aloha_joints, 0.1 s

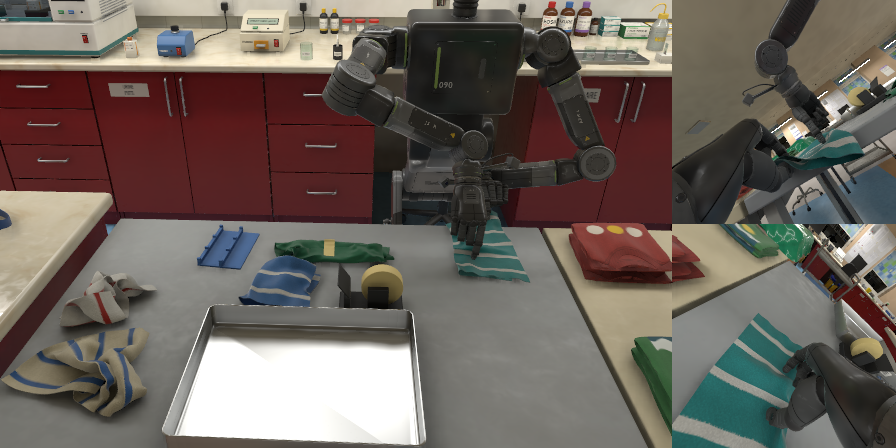R joints 92 15 -116 104 43 -71 107, 465 -4 815, 0 0 -100, 100 0 0, 38, tips 15 10 124, 15 83 125, 6 44 73, -9 40 64, -21 39 59. L joints 27 29 -101 113 -79 -98 99, 332 56 814, 88 0 -47, -47 0 -88, 0, tips 16 -40 123, 17 -55 124, 7 -45 63, -10 -42 56, -22 -42 51. Torso joints 277. Base. Camera 1579 -262 1520, -86 -4 -51, -5 100 0
[0.470, 0.508, -1.767, 1.966, -1.387, -1.713, 1.720, 0.00, 0.016, -0.040, 0.123, 0.017, -0.055, 0.124, 0.007, -0.045, 0.063, -0.010, -0.042, 0.056, -0.022, -0.042, 0.051, 1.612, 0.264, -2.029, 1.820, 0.749, -1.235, 1.863, 0.40, 0.015, 0.010, 0.124, 0.015, 0.083, 0.125, 0.006, 0.044, 0.073, -0.009, 0.040, 0.064, -0.021, 0.039, 0.059, 0.277, 0.000, 0.000, 0.000]

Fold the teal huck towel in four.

[0.471, 0.508, -1.767, 1.967, -1.387, -1.713, 1.719, 0.00, 0.016, -0.048, 0.120, 0.018, -0.045, 0.120, 0.007, -0.045, 0.062, -0.010, -0.043, 0.056, -0.022, -0.042, 0.051, 1.618, 0.268, -2.025, 1.828, 0.755, -1.240, 1.859, 0.42, 0.015, 0.009, 0.124, 0.015, 0.085, 0.125, 0.006, 0.044, 0.073, -0.009, 0.040, 0.065, -0.021, 0.039, 0.059, 0.276, 0.000, 0.000, 0.000]
